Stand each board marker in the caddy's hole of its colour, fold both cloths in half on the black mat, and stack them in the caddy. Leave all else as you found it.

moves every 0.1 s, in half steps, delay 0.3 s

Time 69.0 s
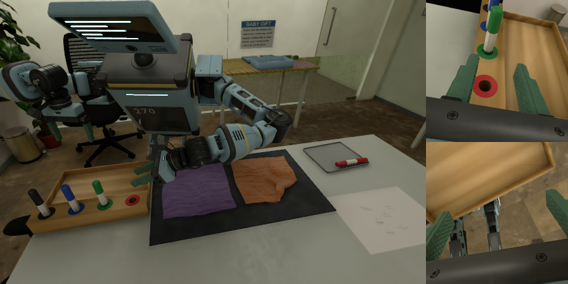C534 R377600408499600500400500507110e306561432 L441612374410542490489499599031e558590422

L610502532504500478500
L610504532504500476500
L610506532504500476500
L610506530504500476500
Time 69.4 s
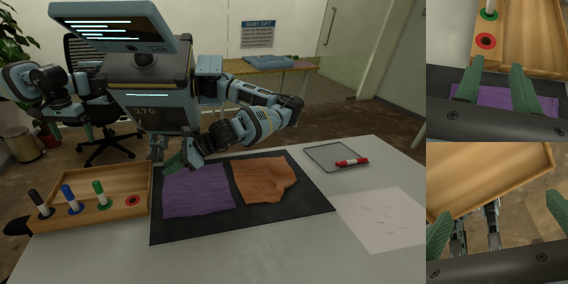C534 R377600408500600500400500507110e306561432 L464610380418556490488499599031e570583437

L612506531504500478500
L612504531504500478500
L612504531504500476500
L610504532504500476500
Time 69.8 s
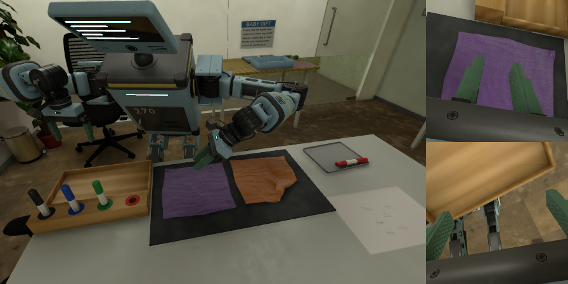C534 R377600408499600500400500507110e306561433 L488611387428569491487499599031e577576454

L610504532504500476500
L612504529504500476500e505484555
L612504529506500476500e501488549
L612502531504500478500e499486548
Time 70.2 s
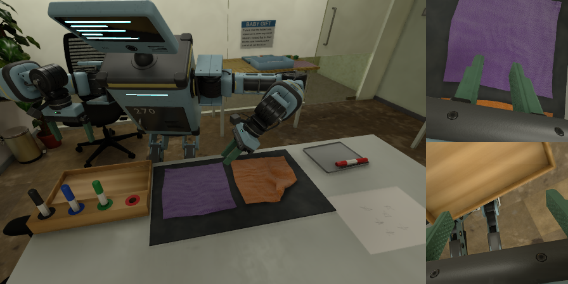C534 R377600408499600500400500507110e306561432 L512612394441580493486499599031e579570469

L613504533504500478500e498488546
L612502531504500476500
L612502529504498476500
L612504529504498476500
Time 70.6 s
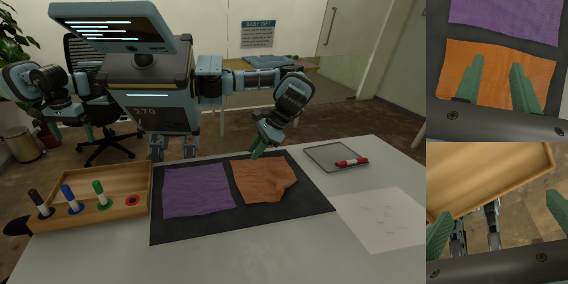C534 R377600407499600500400499507110e306561432 L536612400455589495485498599031e579567480

L612502531504500476500
L610502532504500476500e496492522
L612500531504500476500e497496518
L612500531504500476500e497496518
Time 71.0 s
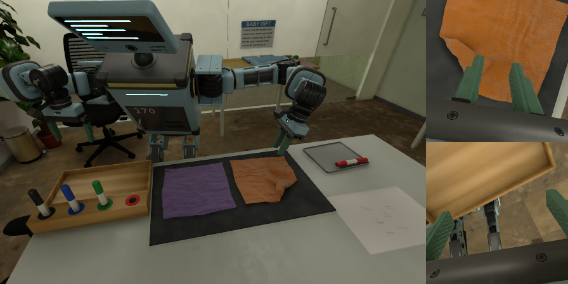C534 R377600408499600500400499507110e306561433 L560613407471596497484499599031e578564487

L612500531504498476500e496492516
L612500531504498476500e497492511
L612500531504500476500e498494507
L610504530504500476500e499496502
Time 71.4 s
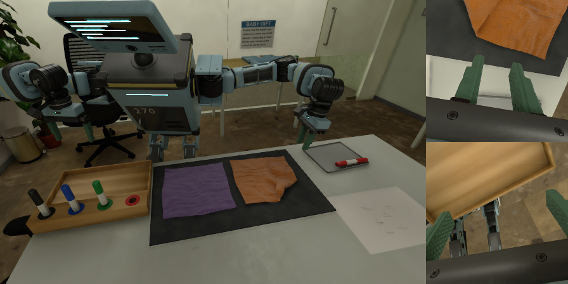C534 R377600408499600500400499507110e306561433 L584613414488599499484499599031e577563491

L605514529502500479500
L601526528502500479500
L596544525503500481500
L589560523502500483500
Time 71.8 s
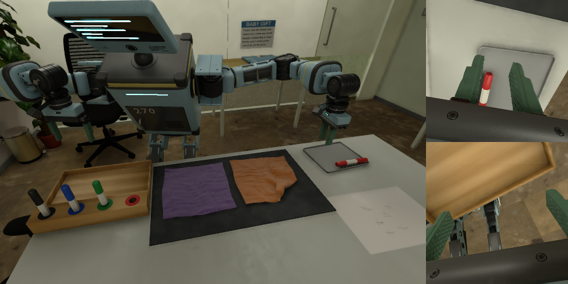C534 R377601408499600500400499507110e306561432 L608614420504600502483499598031e577562491

L582568521500500485500
L574564519501500487500
L556550514501500489500
L536532509500500492500
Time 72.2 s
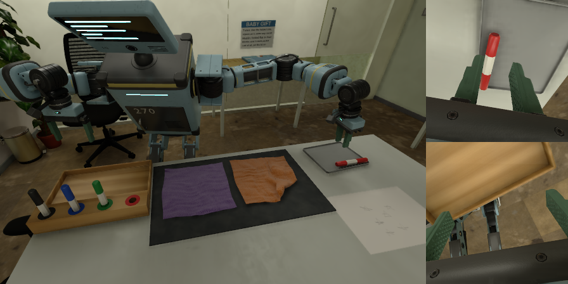C534 R377600408499600500400499507110e306561432 L628624426517598504482500598031e578563489

L518516503
hold
hold
hold
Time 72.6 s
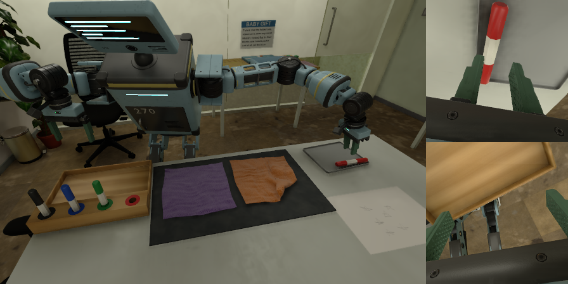C534 R377600407499600500400499507110e306561432 L639633429523597504482500598031e578564486

hold
L499510498
L499522496
L498536494
L498542494498502501500
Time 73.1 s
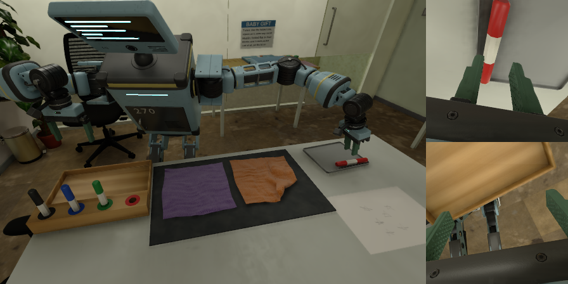C534 R377600408499600500400499507110e306561432 L639633429524597504482500598031e578564486

L499538496
L499532498
L500524500
L500516500
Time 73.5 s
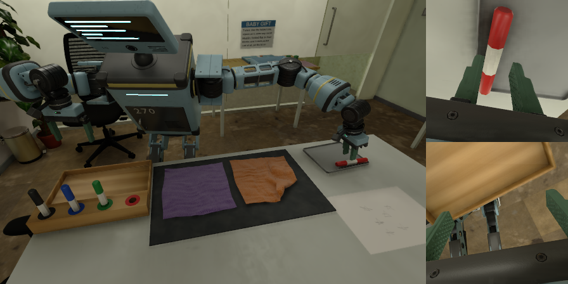C534 R377600407499600500400499507110e306561432 L639641428524597503483501598031e579566484

L501506502
L499502504
L498500509
hold
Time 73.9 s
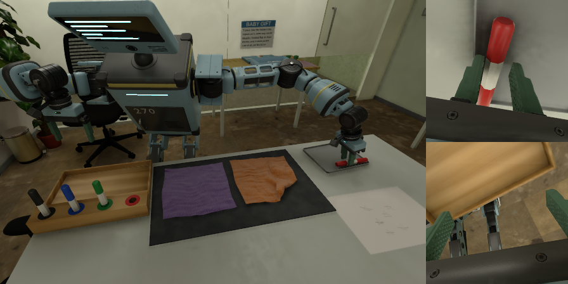C534 R377600408499600500400499507110e306561432 L639646428524597503483501599031e579567482

L499504504
L500510500
L500512500
L500510500
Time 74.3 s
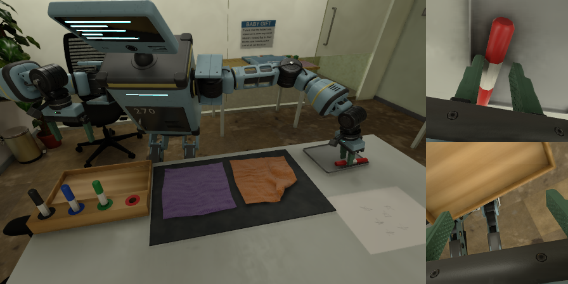C534 R377600408499600500400499507110e306561432 L639646429524597503483501598031e579566483

hold
L500502500
L500500500500500500485
hold
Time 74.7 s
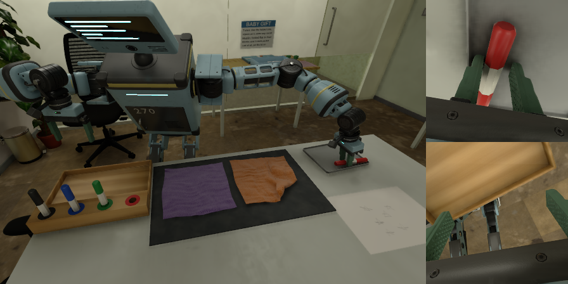C534 R377600408499600500400499507110e306561432 L639648429524597503483501598031e579567483

hold
hold
hold
L500500500500500500496
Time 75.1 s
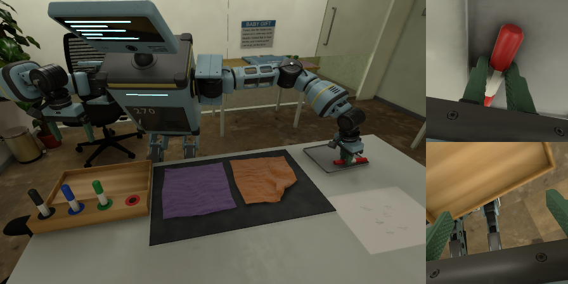C534 R377600408499600500400499507110e306561432 L639648429523597503483501599020e579567483

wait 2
L496486499501500502500e500502506
L489468497501500504500e498502515
L476442496500500506500e496490524
L463424494500500508500e495480526
L448422492499498513500e495484526
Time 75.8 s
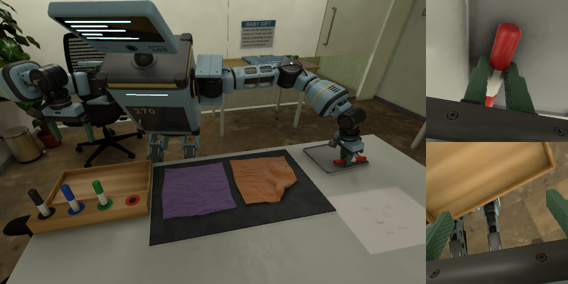C534 R377600407499600500400499507110e306561432 L638645429522597503483501598019e579567484

L431430484498498517500
L416442480499500519500
L407450478497502519500
L402454477498502521500
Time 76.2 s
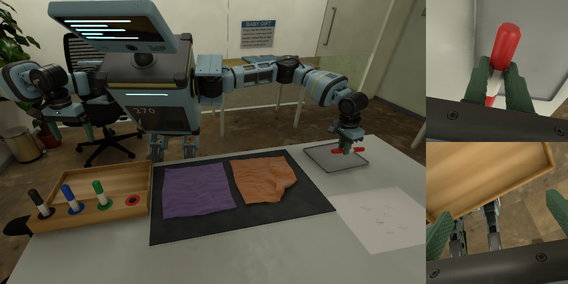C534 R377601408499600500400499507110e306561432 L627629427514599502482500598019e577563490

L400454478498500521500
L400456476496500522500e498502509
L397456474496500522500e501506502
L397462474498500521500e501506498
